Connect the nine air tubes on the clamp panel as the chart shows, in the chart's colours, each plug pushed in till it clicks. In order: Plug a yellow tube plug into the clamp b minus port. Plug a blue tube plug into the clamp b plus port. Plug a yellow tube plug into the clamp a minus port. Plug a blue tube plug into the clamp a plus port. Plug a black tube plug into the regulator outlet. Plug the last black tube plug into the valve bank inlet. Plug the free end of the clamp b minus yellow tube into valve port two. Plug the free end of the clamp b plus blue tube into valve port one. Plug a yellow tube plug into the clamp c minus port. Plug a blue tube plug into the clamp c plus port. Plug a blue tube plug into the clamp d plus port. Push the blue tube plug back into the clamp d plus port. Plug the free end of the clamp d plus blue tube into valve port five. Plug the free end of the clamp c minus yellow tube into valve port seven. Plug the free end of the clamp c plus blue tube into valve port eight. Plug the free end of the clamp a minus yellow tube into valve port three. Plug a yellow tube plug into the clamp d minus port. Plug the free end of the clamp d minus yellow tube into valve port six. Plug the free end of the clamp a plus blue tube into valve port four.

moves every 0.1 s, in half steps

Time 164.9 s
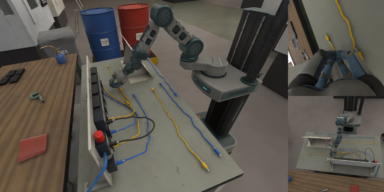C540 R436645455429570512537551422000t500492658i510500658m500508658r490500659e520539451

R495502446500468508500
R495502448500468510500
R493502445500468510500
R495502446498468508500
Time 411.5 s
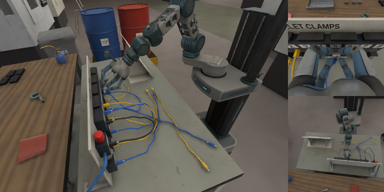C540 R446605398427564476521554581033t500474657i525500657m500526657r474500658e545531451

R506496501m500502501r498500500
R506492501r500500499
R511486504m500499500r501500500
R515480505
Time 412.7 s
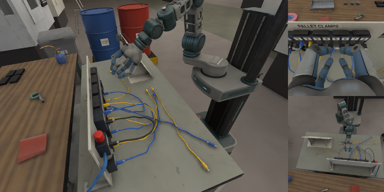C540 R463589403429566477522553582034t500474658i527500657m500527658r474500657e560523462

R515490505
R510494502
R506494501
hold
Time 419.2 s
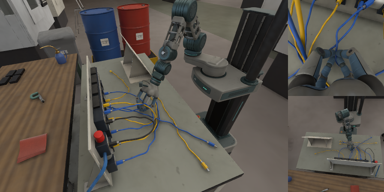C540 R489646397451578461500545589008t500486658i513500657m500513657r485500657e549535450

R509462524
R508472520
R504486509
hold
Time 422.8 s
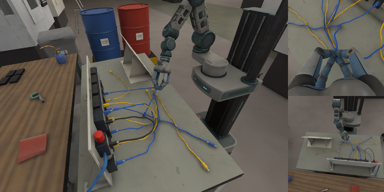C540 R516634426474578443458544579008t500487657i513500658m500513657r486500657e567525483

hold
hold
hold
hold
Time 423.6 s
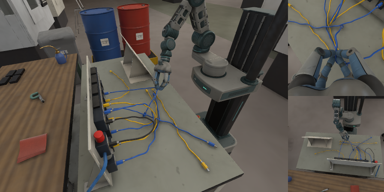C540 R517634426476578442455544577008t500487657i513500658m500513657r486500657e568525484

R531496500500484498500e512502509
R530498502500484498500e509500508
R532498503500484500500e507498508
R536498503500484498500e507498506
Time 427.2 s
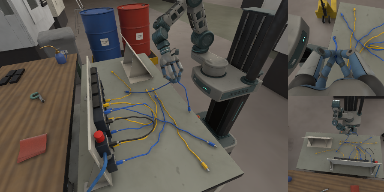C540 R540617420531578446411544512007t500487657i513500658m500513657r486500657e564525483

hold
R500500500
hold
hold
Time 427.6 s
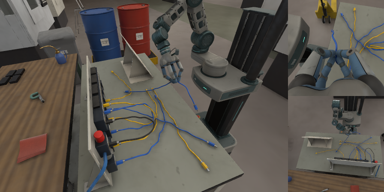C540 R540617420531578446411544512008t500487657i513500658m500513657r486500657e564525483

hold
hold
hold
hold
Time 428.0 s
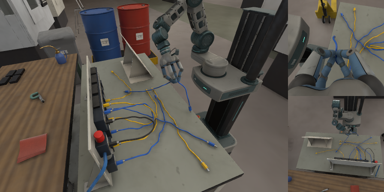C540 R540617420531578446411544512008t500487657i513500658m500513657r486500657e564525483

hold
hold
hold
hold
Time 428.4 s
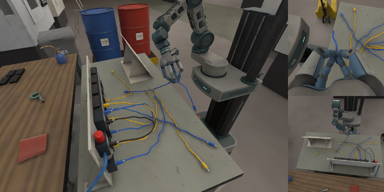C540 R540617420531578446411544512008t500487657i513500658m500513657r486500657e564525483

hold
hold
hold
hold
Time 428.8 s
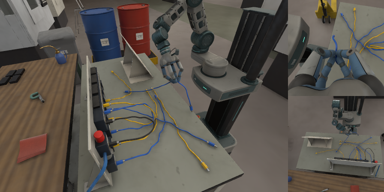C540 R540617420531578446411544512007t500487657i513500658m500513657r486500657e564525483

hold
hold
hold
hold
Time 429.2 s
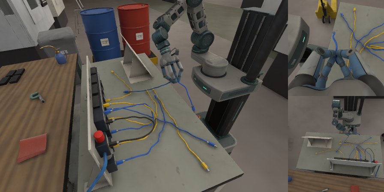C540 R540617420531578446411544512007t500487657i513500658m500513657r486500657e564525483

hold
hold
hold
hold
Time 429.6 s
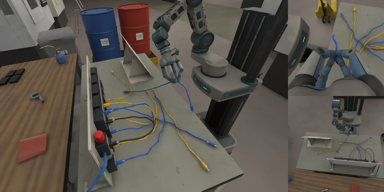C540 R540617420531578446411544512007t500487657i513500658m500513657r486500657e564525483

hold
hold
hold
hold
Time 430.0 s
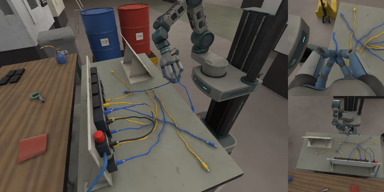C540 R540617420531578446411544512007t500487657i513500658m500513657r486500657e564525483

hold
hold
hold
hold
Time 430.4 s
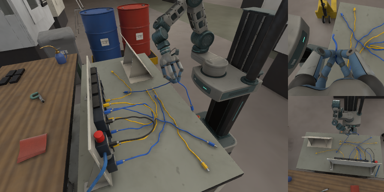C540 R540617420531578446411544512007t500487657i513500658m500513657r486500657e564525483

hold
hold
hold
hold
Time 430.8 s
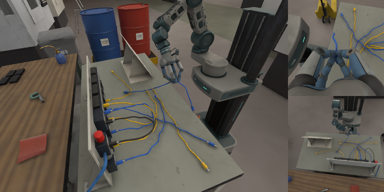C540 R540617420531578446411544512007t500487657i513500658m500513657r486500657e564525483

hold
hold
hold
hold
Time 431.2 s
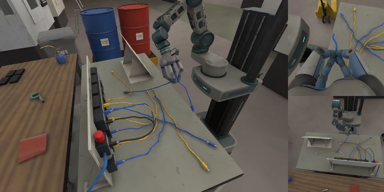C540 R540617420531578446411544512007t500487657i513500658m500513657r486500657e564525483

hold
hold
hold
hold
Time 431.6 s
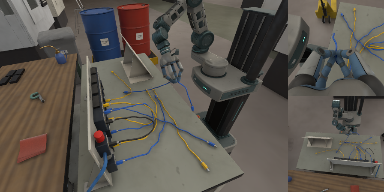C540 R540617420531578446411544512007t500487657i513500658m500513657r486500657e564525483

hold
hold
hold
hold
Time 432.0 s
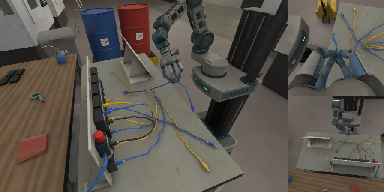C540 R540617420531578446411544512007t500487657i513500658m500513657r486500657e564525483

hold
hold
hold
R497516505500506500500
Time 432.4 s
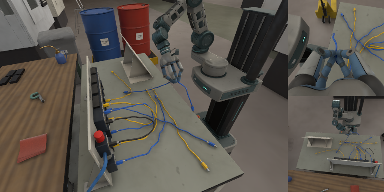C540 R540618420531578446411544513007t500487657i513500658m500513657r486500657e564525483

R494534511500514500500
R495542515498518500500
R493542515500520500500
R493542515500518500500
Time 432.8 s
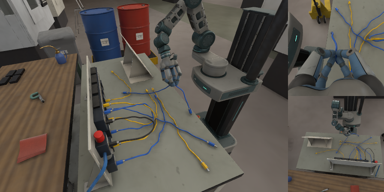C540 R538625423525578442413544522007t500487657i513500658m500513657r486500657e564527484

R492542517500518500500e500516510
R492542521500516500500e496516509
R495542523500514500500
R491542523500514500500
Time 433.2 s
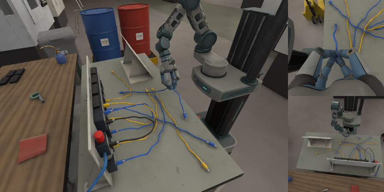C540 R537636427518578440417545533007t500487657i513500658m500513657r486500657e562530486

R491542523500512500500
R494538521500510500500
R494538517500508500500
R498534512502506502500
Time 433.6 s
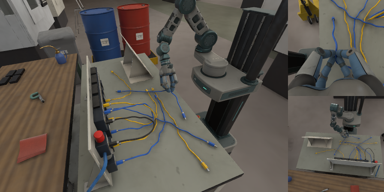C540 R535644431514577438420545539008t500487657i513500658m500513657r486500657e557534487

R498532508502506502500
R499530504500504500500
R499528504500504500500
R498516502
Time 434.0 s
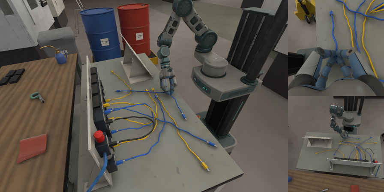C540 R535650432511578438420544541008t500487657i513500658m500513657r486500657e554537488

hold
R500500500m500486492
hold
hold
hold
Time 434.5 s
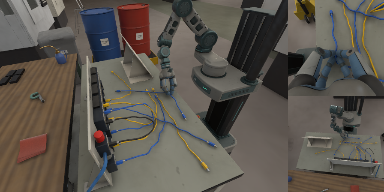C540 R535650432511578438420544541007t500487657i513500658m500513657r486500657e554537488

R509502498500502500500
R515504495500504500500
R520506494500506500500
R518506494
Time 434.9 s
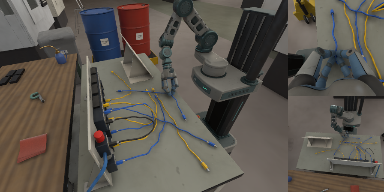C540 R537651431509578438421544543008t500487657i513500658m500513657r486500657e555537487

R513504497
R504500499500502500500
hold
hold
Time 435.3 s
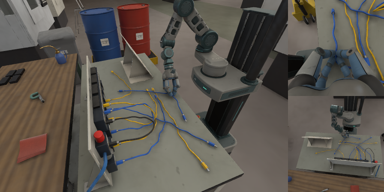C540 R539651431508578438422544545008t500487657i513500658m500513657r486500657e555537486

hold
hold
hold
Rt500506496i489500493m500490494r510500494
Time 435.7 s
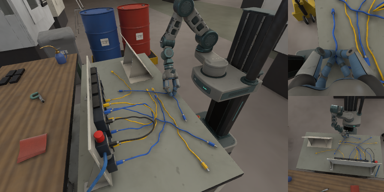C540 R539651431509578438422544545008t500487657i513500658m500513657r486500657e555537486

Rt500497498i501500497m500501498r499500498
Rt500489500i511500499m500511500r489500500
Rt500487501i513500500m500513501r487500501
Rt500488502i512500502m500513502r487500502
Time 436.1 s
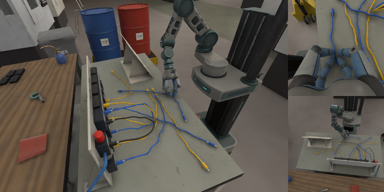C540 R539651431509578438422544545025t500477657i521500656m500521656r478500656e555537486

Rt500496501i506500501m500506501r495500501
Ri502500500
Rt500501500m500499500
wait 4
R500484500i500500501e517492506
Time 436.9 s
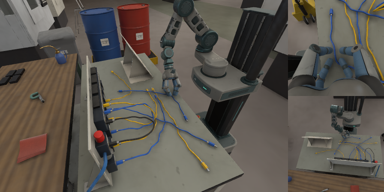C540 R539651431509578438422544545034t500473658i527500657m500526657r473500657e555537486

R500462500e535478509
R498448502500502500500
R491446502500506500500
R480456506500514498500
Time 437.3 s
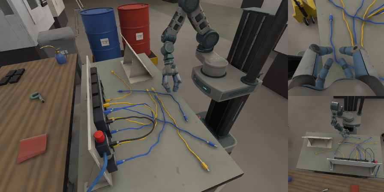C540 R538642431507578438423544546034t500473658i527500658m500526657r473500657e563531488

R469466510500524498500
R463474513498530500500
R460478514498530502500
R460480514500530500500
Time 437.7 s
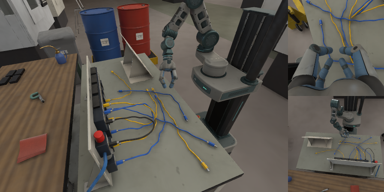C540 R530636434495578437433545560034t500473658i527500658m500526657r473500657e568528490

R461480512500532500500
R461478512500532500500
R462478515500532502500
R460480514500530502500
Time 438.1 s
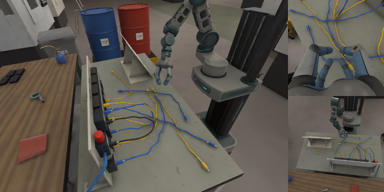C540 R522631437481578440449545573034t500473658i527500658m500526657r473500657e573525490

R463480513500530500500
R461478512500532500500
R461478512500532500500
R467482511500528500500
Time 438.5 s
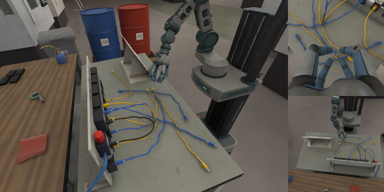C540 R513627440469578445467545583034t500473658i527500658m500526657r473500657e577523490

R471484510502522502500
R482490506502514502500
hold
hold
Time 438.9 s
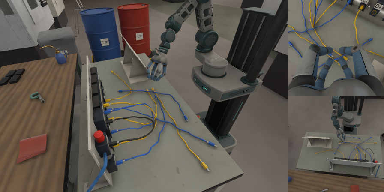C540 R509625441462578449476545586034t500473658i527500658m500526657r473500657e579522489

hold
R485500511500510500500
R470502524498522500500
R456504534498530502500
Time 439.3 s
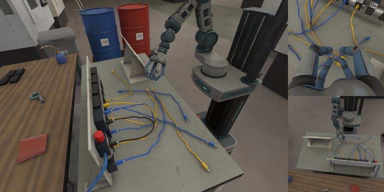C540 R506625444458577452483545588034t500473658i527500658m500526657r473500657e579522489

R450506534500536502500
R442510531500538502500e485508493
R437514528499538504500
R433518525499536504500
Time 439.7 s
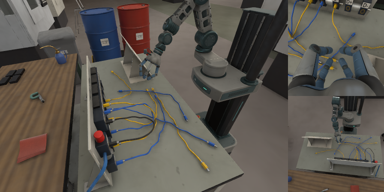C540 R494627451446576464505546589034t500473658i527500658m500526657r473500657e575524488

R428524520499536504500
R423530515500538502500
R424532511500538502500
R438526505502530502500
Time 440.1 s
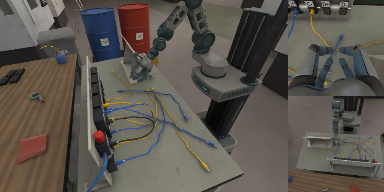C540 R478633455438575478528547584034t500473658i527500658m500526657r473500657e562528482

R453520502502520502500
R473510502502512502500e481516486
R485506501
R496502501500504502500
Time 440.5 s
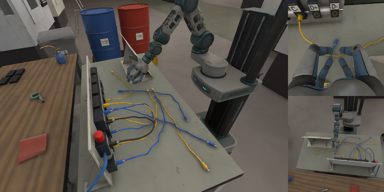C540 R471636455435575485536547581034t500473658i527500658m500526657r473500657e557531478

hold
hold
hold
hold
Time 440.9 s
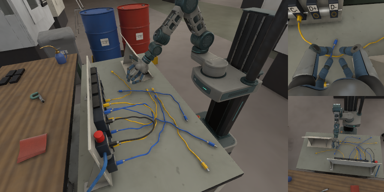C540 R471636455435574485536548580034t500473658i527500658m500526657r473500657e557531478

R479508492500510498500
R458516485501522496500
R441524477501530494500
R437524479501534496500
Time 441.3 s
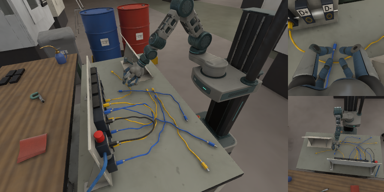C540 R462640452436576496550546573034t500473658i527500658m500526657r473500657e550534472

R439526481501534496500
R443530482501532496500
R456536487502522498500
R473542494502512500500e465540472
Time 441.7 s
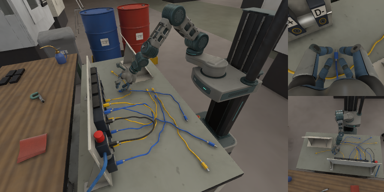C540 R451647449438578508564544563034t500473658i527500658m500526657r473500657e538542461

R487538501e478534487
R495528503
R500516500
R500504498
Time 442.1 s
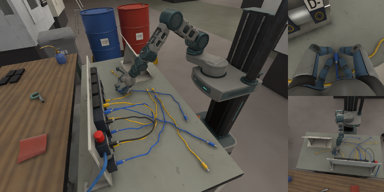C540 R450652450438578509564544562034t500473658i527500658m500526657r474500657e534547459

hold
hold
hold
R500502500t500505500i494500500m500495500r504500500
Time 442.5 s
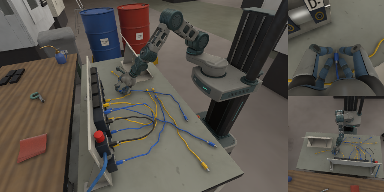C540 R450652450438578509564544562033t500474658i527500658m500526657r474500657e535547459

hold
R500504500t500505500i494500499m500495500r504500500
Rt500505500i494500499m500499500r502500500
R500504500t500505500i494500500r499500500
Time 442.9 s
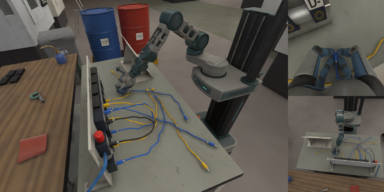C540 R450652450438578509564545562023t500481658i519500657m500522658r477500657e534547459

Rt500505500
Rt500506500i495500500
R500502502t500506500i495500500
Rt500506500i495500500m500501500
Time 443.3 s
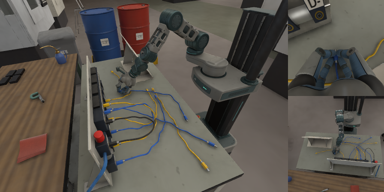C540 R450652450438578509564545562016t500488658i513500658m500522658r477500657e534547459

R500500500t500506500i495500500
Rt500506500i494500500
Rt500505499i493500499
R500500500t500504497i494500496m500495498r504500499
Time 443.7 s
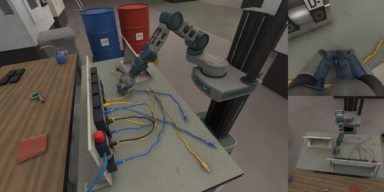C540 R450652450438578509564544562013t500490659i511500660m500523657r476500657e534547459

R500498500t500507495i490500493m500490496r508500497
R500494500t500509494i486500491m500487494r512500495
R500488500i487500492
R500480500t500509495
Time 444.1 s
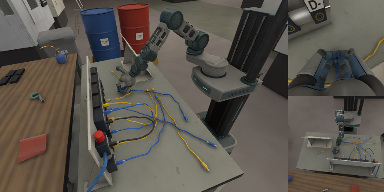C540 R450650450438578509564544562008t500492657i510500658m500519656r478500657e535546459

R500474500i487500493
R500470500
R500470500
R500480500
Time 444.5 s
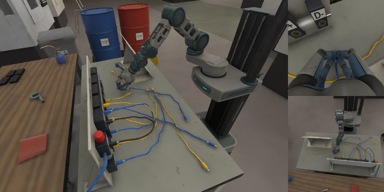C540 R450644450437578509564545562008t500492657i510500658m500519656r478500657e537543461

hold
hold
hold
hold
R500514500
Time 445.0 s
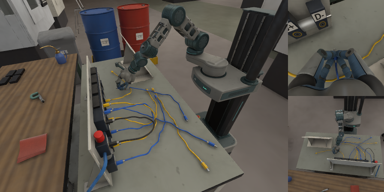C540 R450644450438578509564545562008t500492657i510500658m500519656r478500657e537543461

R500528500
R498534500
R500530500
R500518500
